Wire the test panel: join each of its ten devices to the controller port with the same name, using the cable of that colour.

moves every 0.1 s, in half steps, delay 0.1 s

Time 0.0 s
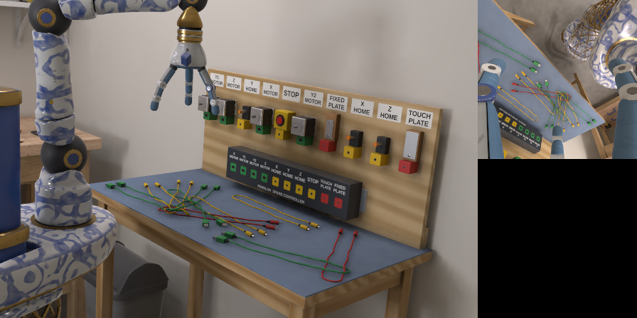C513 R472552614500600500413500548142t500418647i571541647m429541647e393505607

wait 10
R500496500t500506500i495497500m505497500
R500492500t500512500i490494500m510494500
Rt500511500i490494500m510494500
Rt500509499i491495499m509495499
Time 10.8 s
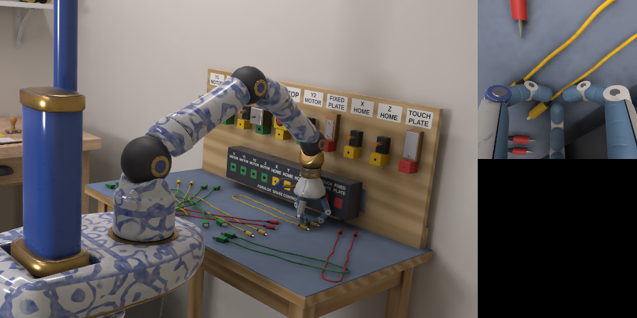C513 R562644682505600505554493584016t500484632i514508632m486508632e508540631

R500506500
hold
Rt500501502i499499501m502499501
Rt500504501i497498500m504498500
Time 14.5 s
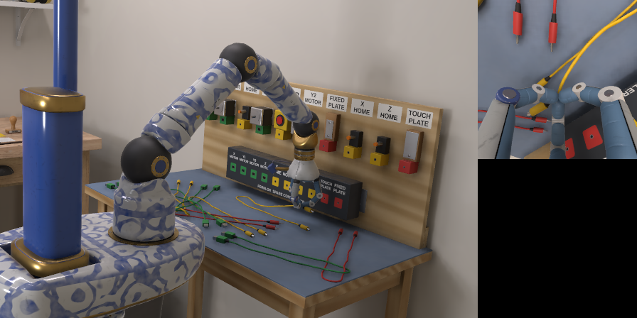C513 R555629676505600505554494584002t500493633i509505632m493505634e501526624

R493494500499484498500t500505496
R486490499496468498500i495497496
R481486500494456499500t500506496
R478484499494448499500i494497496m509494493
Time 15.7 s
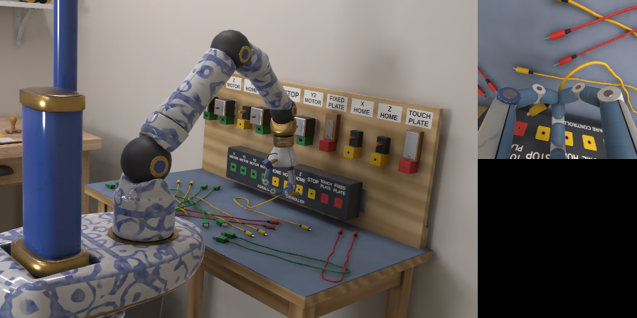C513 R541622679510599502451503587001t500493633i509505632m493505634e496518619

R482506535500442493500
R494510536501446494500
R505514535501454494500
R513516532502464496500
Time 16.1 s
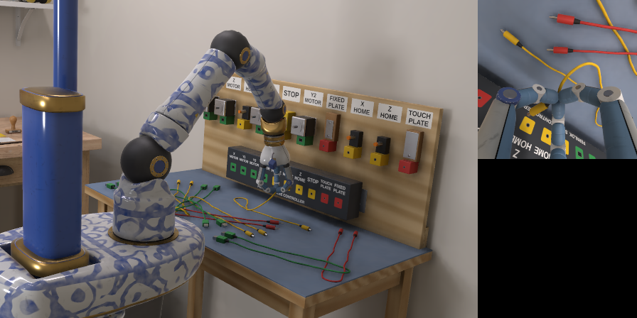C513 R537622686513599507418507557001t500493633i509505632m493505634e497519620

R522518531501480497500
R529520532
R526520526502498499500
R518514517
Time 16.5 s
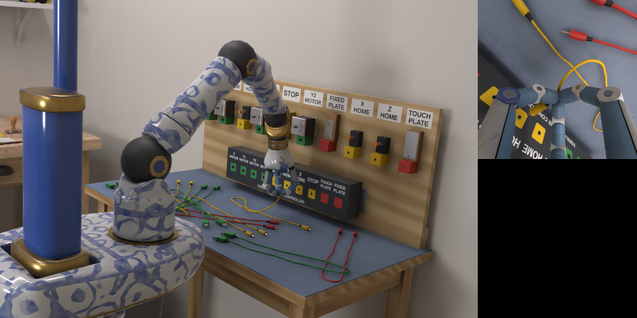C513 R541626693514599509410509542001t500493633i509505632m493505634e501525624

R510504508
hold
hold
hold
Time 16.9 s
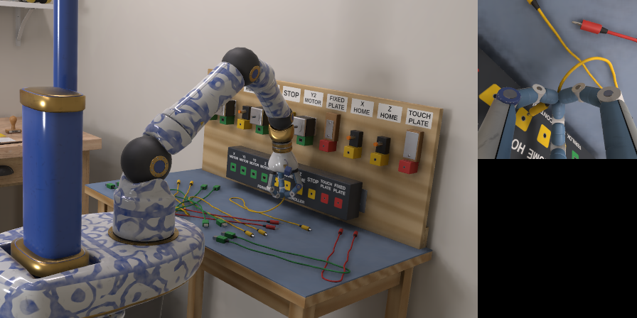C513 R544628696514598510410509542001t500493633i509505632m493505634e503528626

R503500505
R507500512
R509498511
R507498507
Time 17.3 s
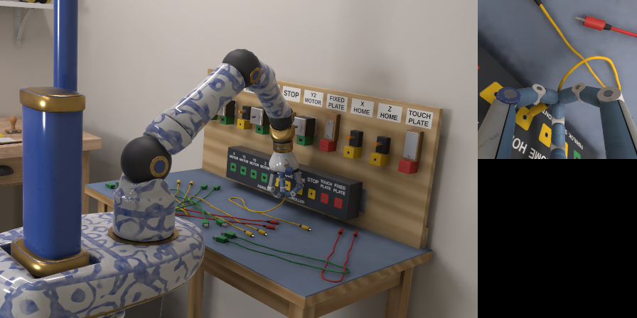C513 R545628697514598510410509542001t500493633i509505632m493505634e503529627

R505500504
R503502505
R503502505
R503502505
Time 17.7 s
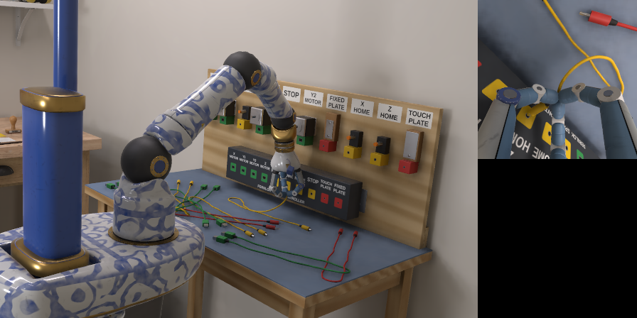C513 R546628699514598510410509542001t500493633i509505632m493505634e504531627

R503500505
R504498507
R506494506502500499500t500507495i493496495m510492492
R507492503502498496500i492495494m511492491
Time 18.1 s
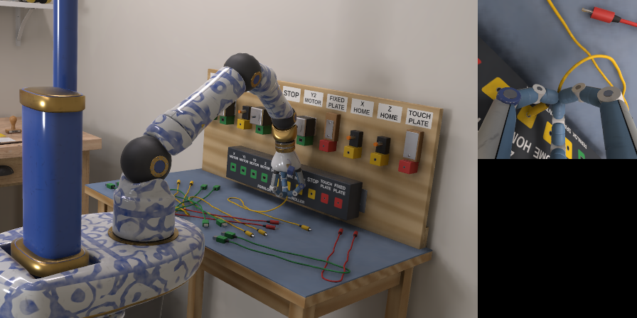C513 R546628700514598510410509542001t500493633i509505632m493506634e504532628

R507488503502496496500t500507494
R508488505502496496500
hold
R505496504502500499500
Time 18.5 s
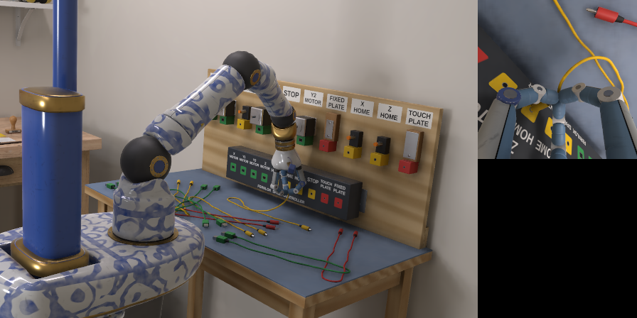C513 R547627700516598512409510540001t500494633i509505632m493506634e504530627

hold
hold
R510500505t500510493i489494491m514489488
R514500508t500517486i480489481m523485476
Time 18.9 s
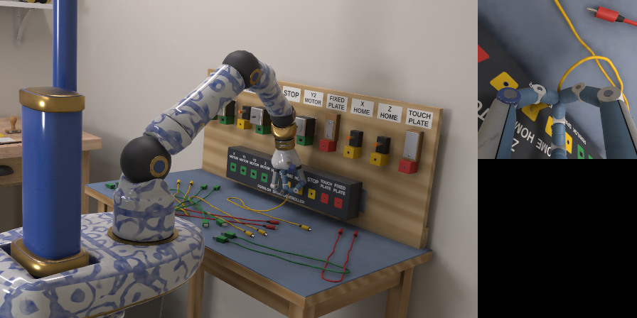C513 R547626700516598512409510540001t500494633i509505632m494506634e504530627

R516500511t500523477i473484468m529480462
R517498513t500523477i472484467m530480461
R518504515m530479461
R520506518i472483467
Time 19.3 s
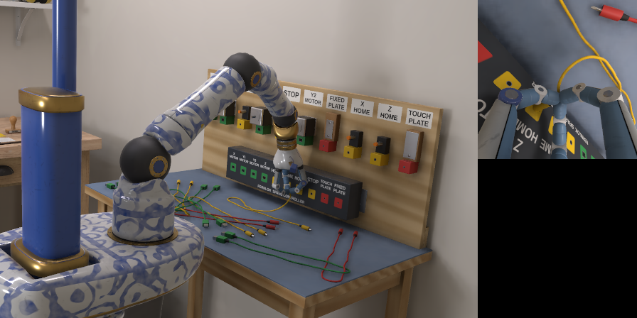C513 R548626700516598512409510540000t500495632i509506632m494508634e504532628

R523506521
R523504526
R526500526
R530498526
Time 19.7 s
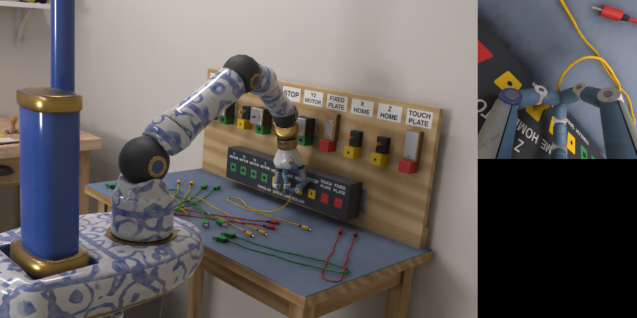C513 R548626700516598511409510540000t500496632i509506632m494508633e505533629

R532500525t500522477
R533502527
R532506529
R531508530
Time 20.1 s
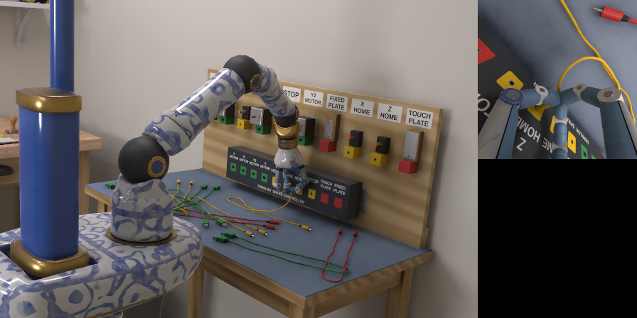C513 R549626700515598511409510540001t500497632i509507632m494509633e505533629

R507508507498500501500
hold
hold
hold
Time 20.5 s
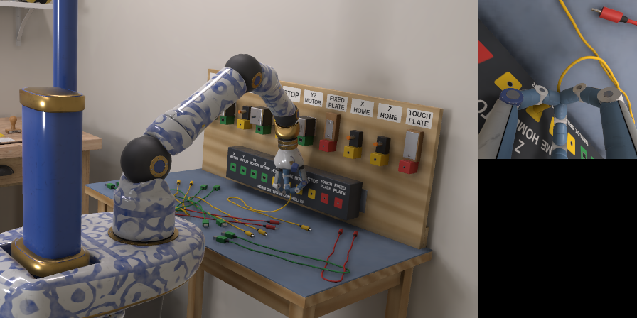C513 R549626700515598510409510539000t500496633i509506632m494508634e505532628

hold
R510504508
R509502506
R508502505
R507502503m530478460
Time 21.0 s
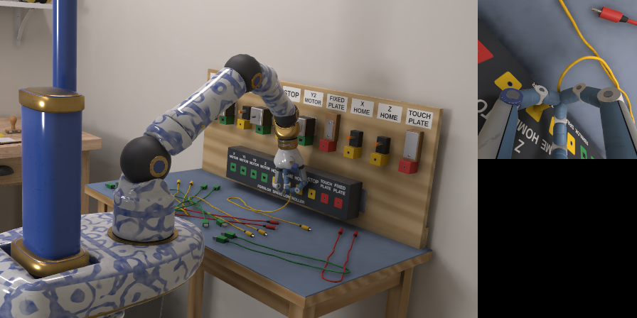C513 R549626700515598510409510539000t500496633i509506632m494508634e505532628

R504502502
R501502497
R492502491
R487500487
R490500487t500521478i473484470m529479464
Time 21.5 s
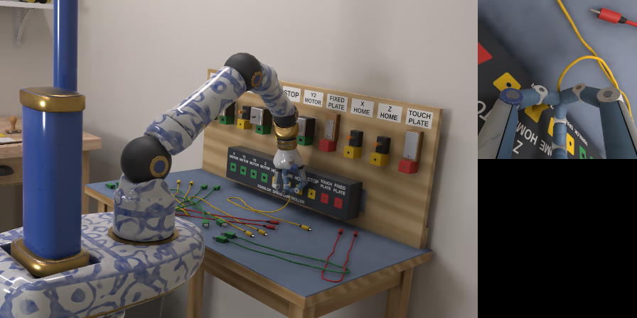C513 R548626700515598511409510539000t500496633i508506632m494508634e504531628

Rt500523475i472483465m531479459
Rt500524475
Ri471483465
R498502497
R505502504
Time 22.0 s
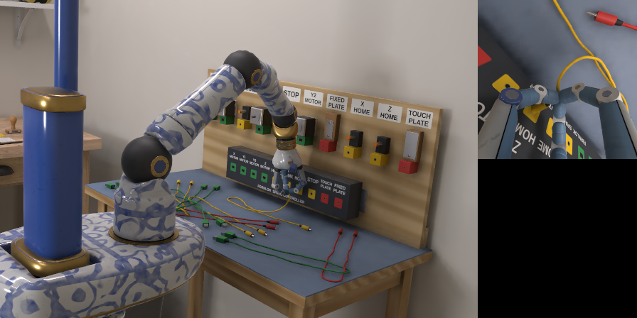C513 R547626699515598511409510540000t500495633i508505633m494507635e504530627

R512502512
R516502514
R516502514
R516502514
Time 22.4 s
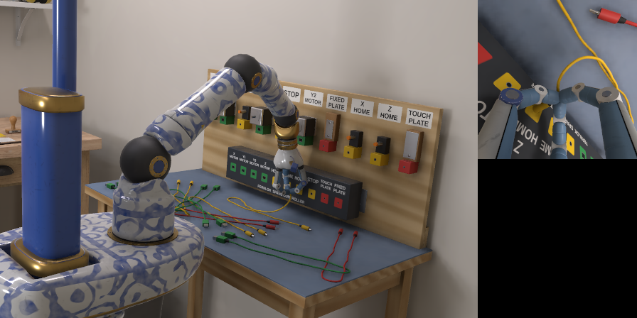C513 R548626700515598510409510539000t500495634i508505633m494507635e505533628

R512502509
R504502502
R498502497
R498502497
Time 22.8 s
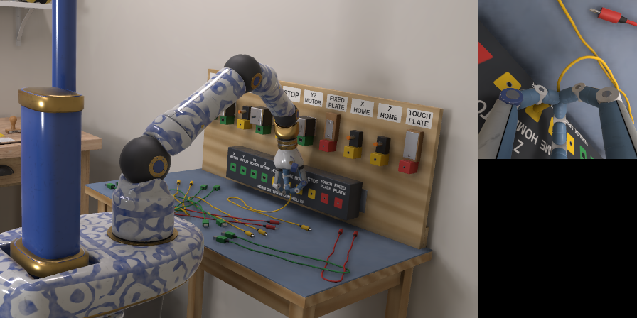C513 R548626700515598510409510539000t500495634i508505633m494507635e505532628

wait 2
Rt500523476i472483467m530479461
Rt500513485i481489480m520485476
Rt500497496i497498495m502495493
Rt500489499i506503500m492501498
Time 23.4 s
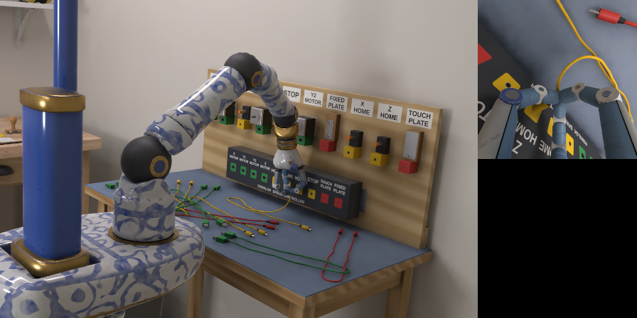C513 R548626700515598511409510539000t500495634i508505633m494507635e504531628

Rt500489499i506505500m491503498
Rt500490501i507506502m490503500
Rt500497501i504503501m492503501
Ri501500501m498501501
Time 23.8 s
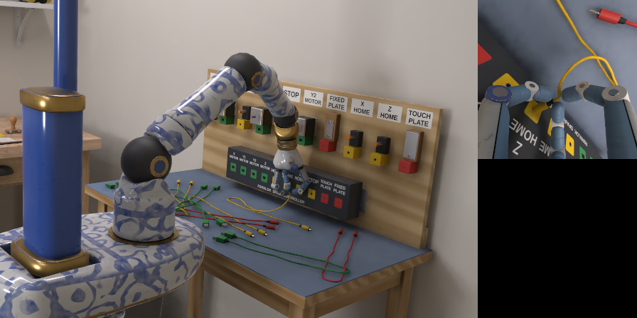C513 R548627700515598511409510539016t500483632i514508632m487508632e504531628

Ri499499500
Rm502499500
hold
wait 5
R494488494
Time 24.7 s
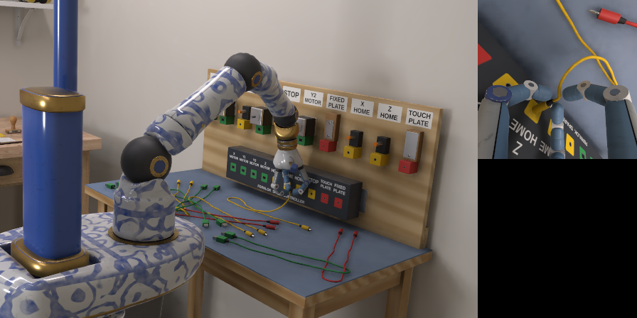C513 R548627700515598511409510539017t500483633i514508633m485508632e504531628

R487474487
R476462477
R468454468500502500500
R462452453498510501500
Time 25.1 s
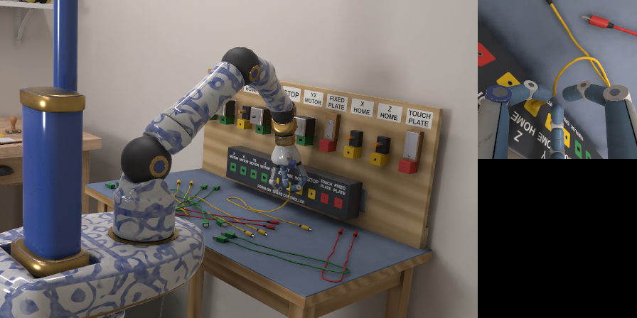C513 R545622697515598511409510540017t500483633i514508633m485508632e502527625

R466458441498522504500
R508476434499536506500
R558492434497546507500
R585504440496554509500
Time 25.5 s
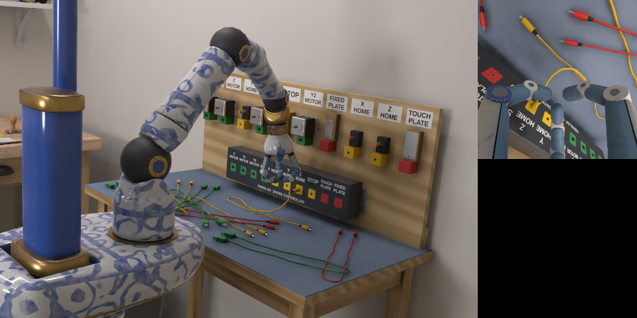C513 R541614685515598508416509553017t500483633i514508633m485508632e496516617

R591506446496560509500
R593506449498566508500
R595508448500568507500
R595510448500566507500
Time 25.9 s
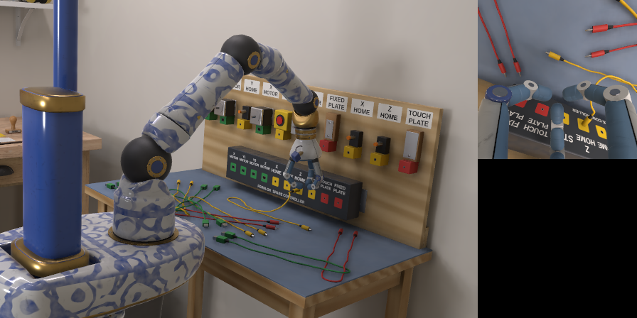C513 R559614673510599501446505584017t500483633i514508633m485508632e504521616

R591514449501564509500
R587522451502562508500
R582530454503558505500
R571538463503550505500
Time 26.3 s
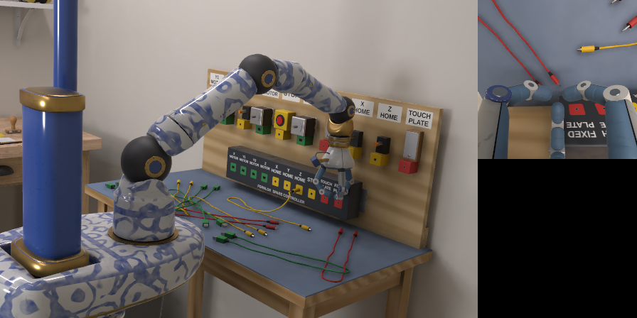C513 R576617663504600498486502599016t500483633i514508633m487508632e514532616

R553536472502540503500
R536528478501524502500
R523522488500512500500
R513514494
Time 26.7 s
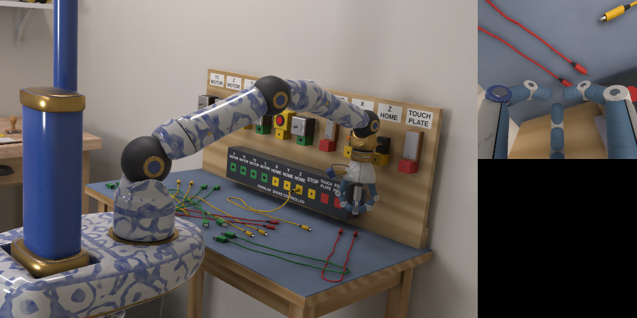C513 R591625655500600500521500598017t500483633i514508633m486508632e523544615

hold
hold
R500498500
hold
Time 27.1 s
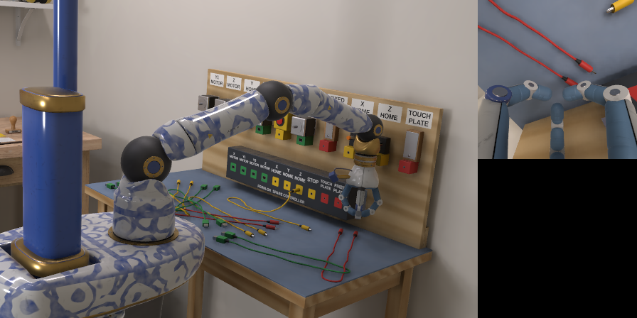C513 R592626654500600500523500597017t500483633i514508633m486508632e524546615

hold
hold
R500498500
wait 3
R500510500
R497522499
R497534499
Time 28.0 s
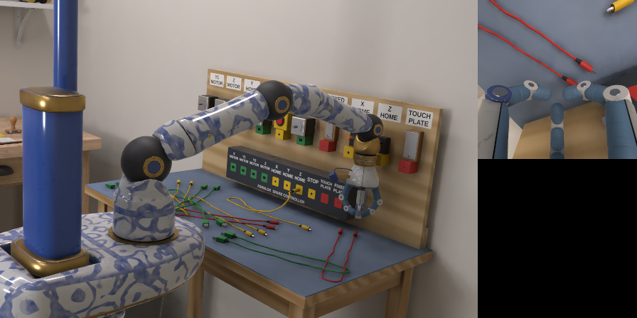C513 R592626654500600500523500597017t500483633i514508633m486508632e524546615

R497540499
R498546501503500501500
R498548501
R499544498
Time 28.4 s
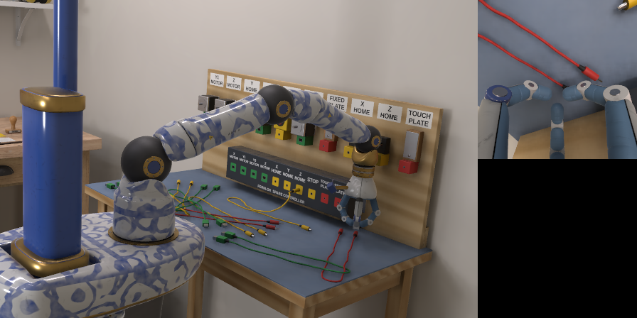C513 R592635654500600500523500597017t500483633i514508633m486508632e525549615

R500536500
R500526500
R498518501
R498512501
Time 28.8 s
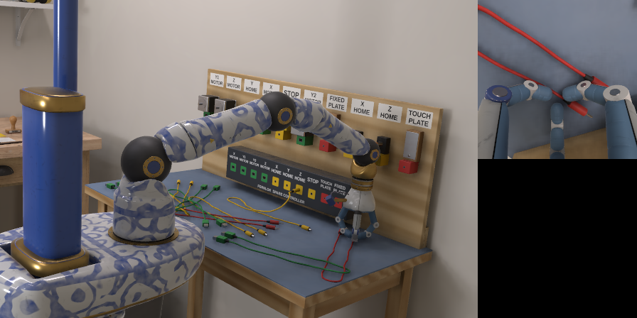C513 R592643654500600501523499597017t500484632i514508633m486508632e526552616

hold
hold
R499508503500500500500t500498503
Rt500496503i498499500m502499500
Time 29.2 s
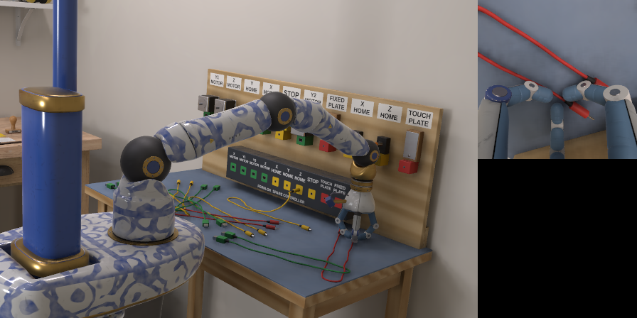C513 R592644654500600500523500597016t500485630i514508633m486508632e526553616

Rt500497502i496498500m504498500
Ri496498500
Ri496498500m504498500
Ri496498500m504498500
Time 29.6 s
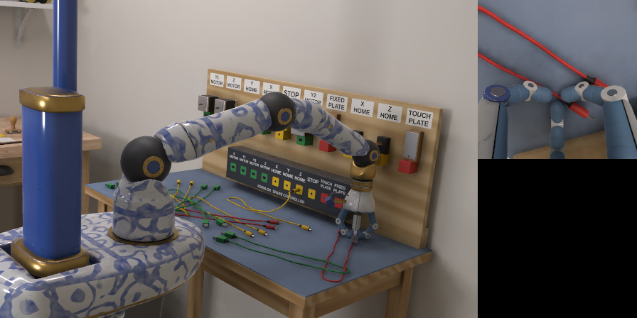C513 R592644654500600500523500597013t500483630i511507632m488507632e526553616

Ri496498500m504498500
Ri496497500m504498500
Rt500498503i496497500m504498500
Ri495497500m505498500
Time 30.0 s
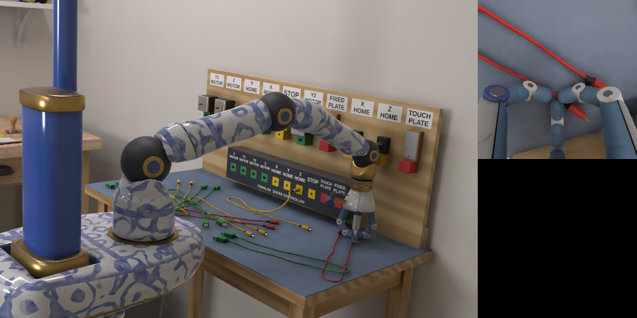C513 R592644654500600500523500597008t500483630i509505633m492505633e526553616

Ri499500499m505497499
Ri499500499m506497499
Rm506497499
Rt500501501i496499498m503499498
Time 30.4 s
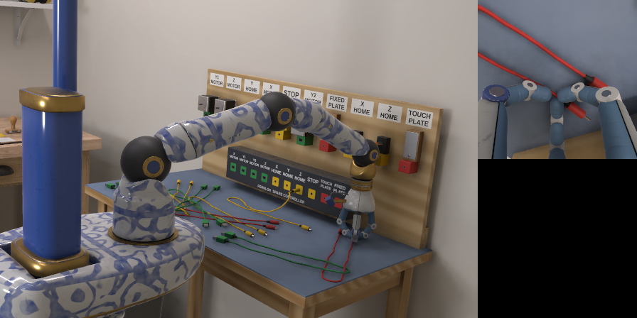C513 R592644654500600500523499597007t500483631i509504634m493503634e526553616

Rt500503500i492497495m506497495
Rt500506498i489495492m509495492
Rt500506498i488494492m510494492
hold
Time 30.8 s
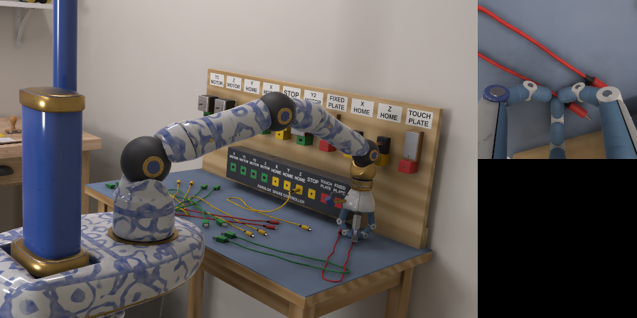C513 R592644654500600500523500597007t500483631i509505633m494504633e526553616

Rm510494492
hold
hold
R500502500
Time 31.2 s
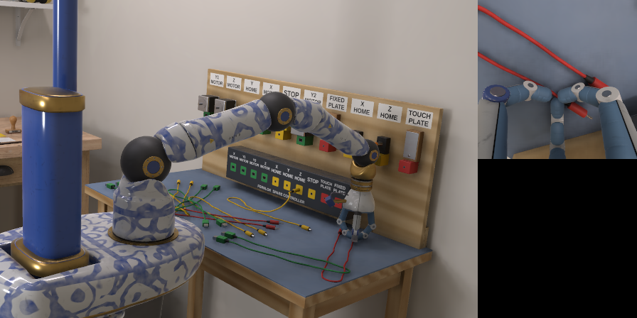C513 R592644654500600500523500597006t500483631i508505633m494504633e526553616

R497494499
R494486494t500505498
R487476487t500502500i491497495m509497495
R472470473t500500501i493499497m507499497
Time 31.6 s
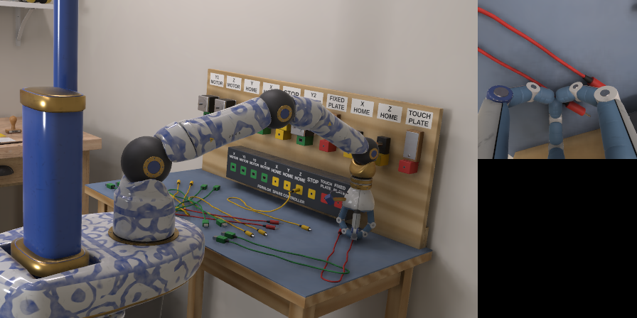C513 R591642653500600500523500597003t500487630i508502633m494501633e525551616

R459466464
R453460458t500501500i492498495m508498495
R457458461i491497494m509498494
R467462469t500502499i490497494m510497494
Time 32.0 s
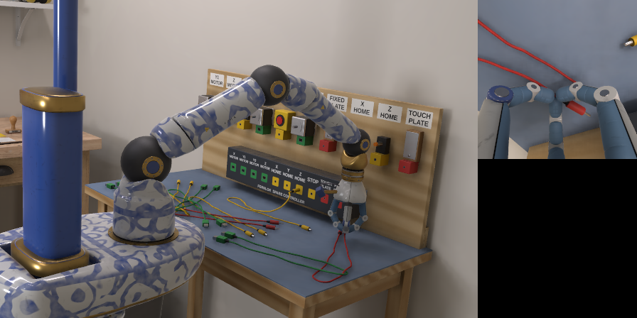C513 R582634646501600501523499597003t500487631i508502634m494501634e520536611

R477472479t500503499i489496493m511497493
R489484490i490497494m510497494
Rt500501500i492498495m508499495
Ri491499495
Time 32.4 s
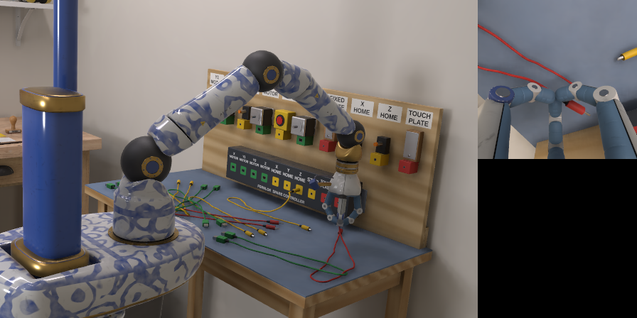C513 R578629642501600501523499597001t500488631i508501634m494500634e516528607

hold
hold
Rm508499495
R500494496
R498482489504504500500
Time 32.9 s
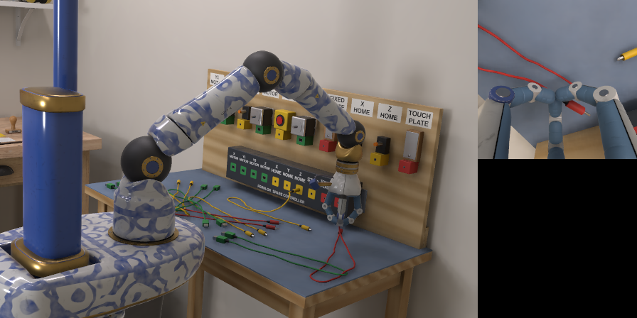C513 R578629642500600500523500597002t500488631i508501634m494500634e516528607

R495468480508506498500
R494454471510508496500
R495442465511508498500
R499430456512510497500
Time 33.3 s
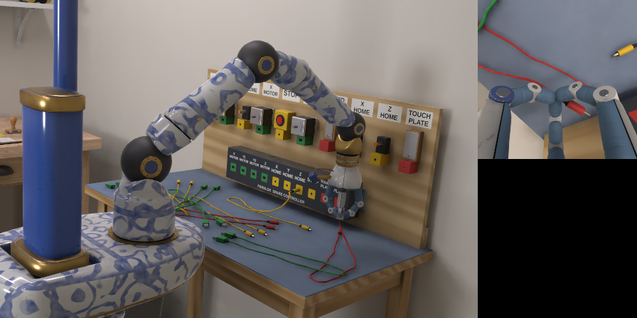C513 R577622637502600506527494596002t500488631i508501634m494500634e513523602

R507420446512510497500
R516416443512510497500
R531418448512510497500t500501500i491498495
R546426457511510498500i490498494m510498494
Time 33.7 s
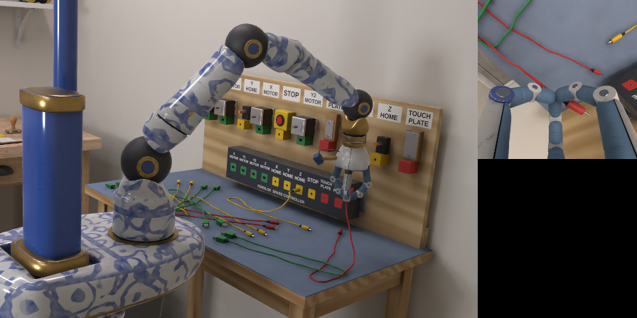C513 R580604626506599515534484593002t500488631i508501634m494500634e506514592

R555444478510508496500i491498495m509499495
R555466506508508498500i490498494m510498494
R549480522505506497500t500502499i489497493m511497493
R536490525503504498500t500501500i491498495m508499495
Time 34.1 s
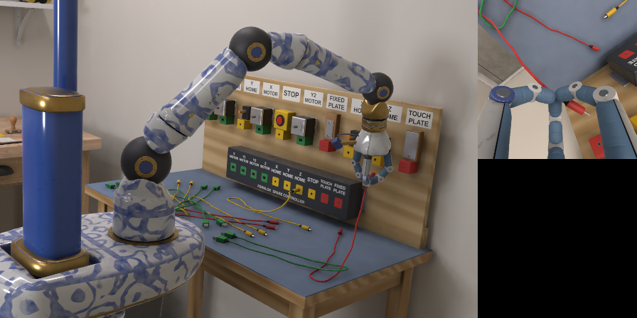C513 R591593624509597521539477589001t500488631i508501634m494500634e508515589

R520496518
R510498508
Rm509499495
hold
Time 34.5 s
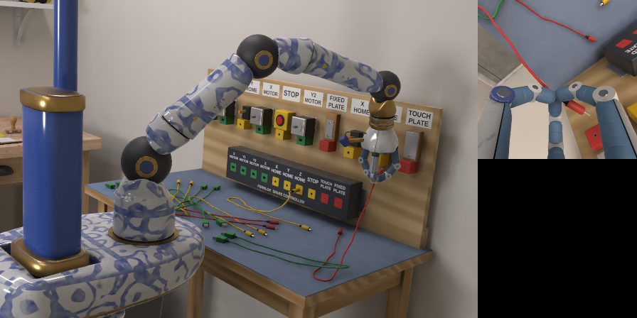C513 R595593627510597522540476588001t500489631i508501635m494500634e512519590

R498500501
hold
R506500506i490498494
R519498516
R530498526500512500500
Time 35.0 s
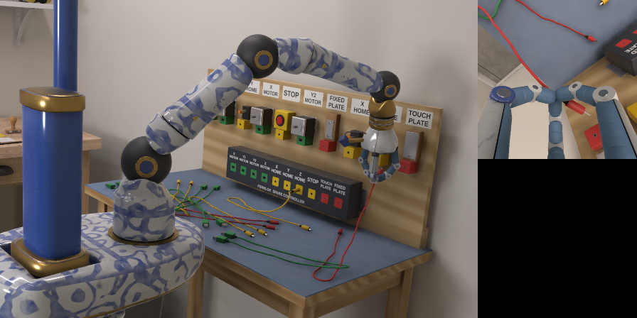C513 R595593627510597522540476588001t500489631i508501635m494500635e512519591

R536500532500530500500
R533498531499542498500
R526498524499546498500t500501499m509498494
R517498516502536499500
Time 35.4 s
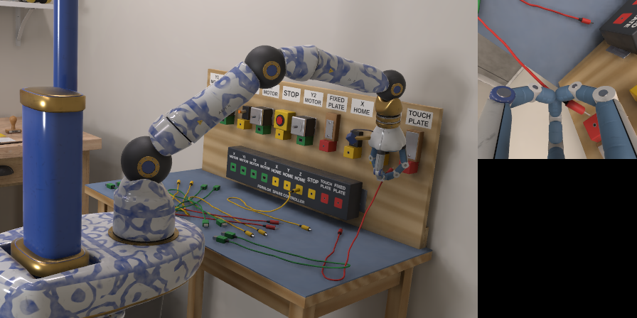C513 R602592633513597520553476582001t500489631i508501635m494500635e517525596

R507498507502518499500t500502499i489497493m510498493
Rt500501499i490498494m509498494
hold
Rt500501500
